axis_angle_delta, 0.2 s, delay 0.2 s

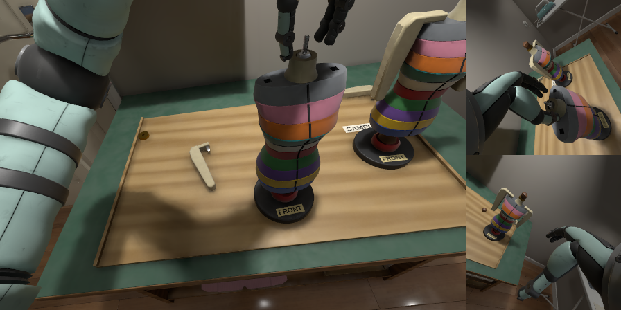R 422 -373 407, 17 2 -98, 98 8 17, 81, tips 13 -20 98, 18 98 99, 3 99 100. L 499 30 342, -2 -1 -100, -76 65 0, 45, tips 13 -9 105, 18 -67 106, 3 -67 105. Base. Head 18 31. Camera 244 27 443, 60 27 -75, 29 -95 -10

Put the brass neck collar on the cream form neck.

right position: 0.0 0.0 0.0; thumb: 0.0 0.0 0.0; index: 0.0 0.0 0.0; middle: 0.0 0.0 0.0
left position: 0.1 0.0 2.6; rotation: 0.00 -0.97 0.26 0.1; gripper: 4.9; thumb: 0.0 0.1 0.0; index: 0.0 -0.3 0.0; middle: 0.0 -0.3 0.0
base: 0.0 0.0 0.0
head: -0.1 0.0
